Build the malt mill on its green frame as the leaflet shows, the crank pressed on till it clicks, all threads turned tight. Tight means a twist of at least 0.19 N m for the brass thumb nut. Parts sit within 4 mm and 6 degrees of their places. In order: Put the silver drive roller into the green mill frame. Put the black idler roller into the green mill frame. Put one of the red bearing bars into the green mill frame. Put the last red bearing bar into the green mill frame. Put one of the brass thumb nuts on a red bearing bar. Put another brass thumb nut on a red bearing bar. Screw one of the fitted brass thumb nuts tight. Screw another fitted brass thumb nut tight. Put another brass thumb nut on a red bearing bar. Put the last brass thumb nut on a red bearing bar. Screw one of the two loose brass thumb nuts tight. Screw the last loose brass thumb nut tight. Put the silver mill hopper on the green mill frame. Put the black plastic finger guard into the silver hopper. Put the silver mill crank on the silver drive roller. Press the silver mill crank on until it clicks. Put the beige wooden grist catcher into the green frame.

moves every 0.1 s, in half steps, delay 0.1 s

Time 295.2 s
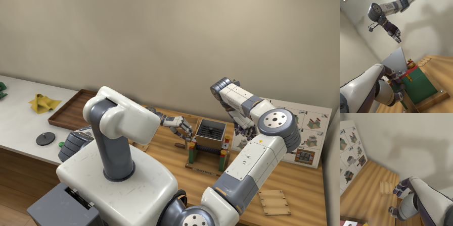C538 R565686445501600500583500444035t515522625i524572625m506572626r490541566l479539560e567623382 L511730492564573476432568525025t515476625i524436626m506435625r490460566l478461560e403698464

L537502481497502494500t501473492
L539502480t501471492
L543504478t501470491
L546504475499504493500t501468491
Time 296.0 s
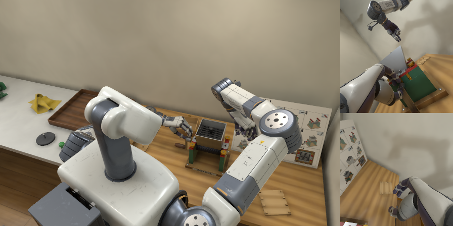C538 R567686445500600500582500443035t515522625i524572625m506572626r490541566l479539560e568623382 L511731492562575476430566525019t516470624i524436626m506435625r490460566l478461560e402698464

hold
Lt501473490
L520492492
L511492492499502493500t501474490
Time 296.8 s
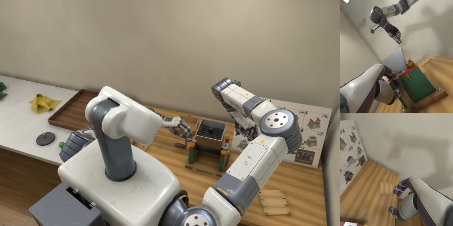C538 R566686445500600500583500444035t515522625i524572625m506572626r490541566l479539560e567623382 L509731492566571475434571525009t514460621i524436626m506435625r490460566l478461560e401700463

Lt503488495
Lt503492497
Lt503496498
Lt503498500
Lt502501501
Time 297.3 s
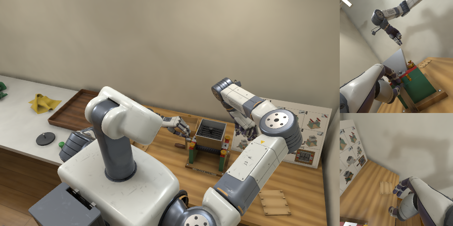C538 R566686445500600500583500444035t515522625i524572625m506572626r490541566l479539560e567623382 L508730492567570474435572525006t514457620i524436626m506435625r490460566l478461560e401700463

L506498494t503503501
Lt503504501
L501500496t503506502
L489492503t503507502
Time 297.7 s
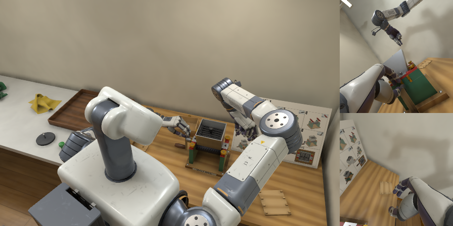C538 R566686445500600500583500444035t515522625i524572625m506572626r490541566l479539560e567623382 L509729492567569475435572525010t514461621i524436626m506435625r490460566l478461560e401700463

L472480508t503508502
L459466515501500501500t500506502
L454456516t498504501e460466511
L466432513500500503500
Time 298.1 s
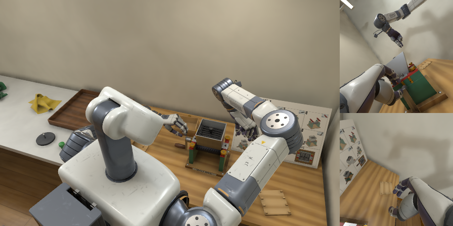C538 R567686445500600500583500444035t515522625i524572625m506572626r490541566l479539560e567623382 L503725493567570475435571526019t517469624i524436626m506435625r490460566l478461560e395696463

L480408508
L493398504
L497402500e484458518
L500416500e490464515
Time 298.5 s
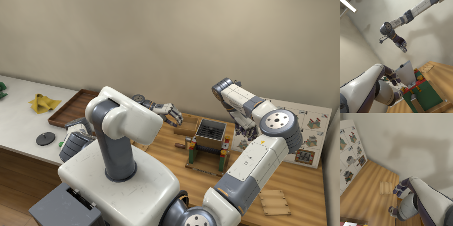C538 R567686445500600500583500444035t515522625i524572625m506572626r490541566l479539560e567623382 L499706495566571475434571525020t515470624i524436626m506435625r490460566l478461560e389687467

L500434500e494472511
L500454500e497482508
L500468500
L501484499
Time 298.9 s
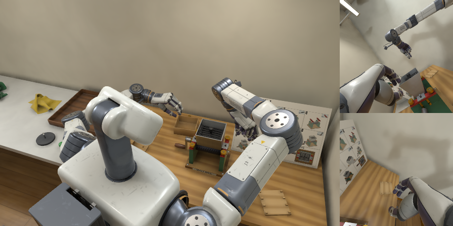C538 R566686445500600500583500444035t515522625i524572625m506572626r490541566l479539560e567623382 L499694495566571475434571525020t515470624i524436626m506435625r490460566l478461560e388683468

hold
hold
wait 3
L499500501
hold
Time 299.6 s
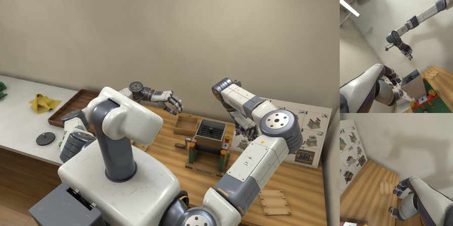C538 R567686445500600500583500444035t515522625i524572625m506572626r490541566l479539560e567623382 L499692495566571474434571525020t515470624i524436626m506435625r490460566l478461560e388683468

hold
hold
B499502497
B497508487
B495517472
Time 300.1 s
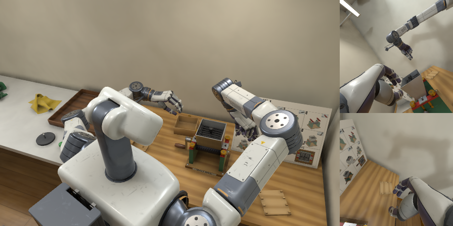C538 R567686444500600500582500442035t515522625i524572625m506572626r490541566l479539560e567623380 L500692495566571474434571526020t515470624i524436626m506435625r490460566l478461560e388683470

B492526456
B489533443
B485538433
B482541428
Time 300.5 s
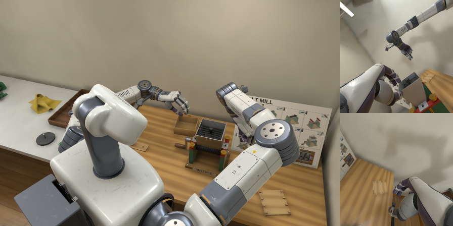C538 R567686431500600500572500431035t515522625i524572625m506572626r490541566l479539560e558623368 L509693491561571464439571536020t515471624i524436626m506435625r490460566l478461560e395683482

B479543423
B477541424
B476538428
B477533435
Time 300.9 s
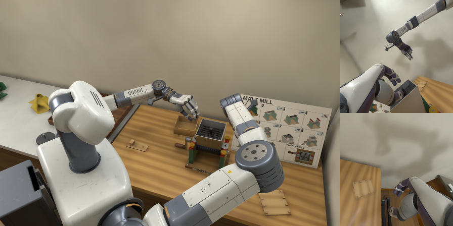C538 R563686408500600500556500417035t515522625i524572625m506572626r490541566l479539560e540623349 L518692480552571452448571548020t515471624i524436626m506435625r490460566l478461560e406683496

B479526444
B483518458
B489512472
B495506487
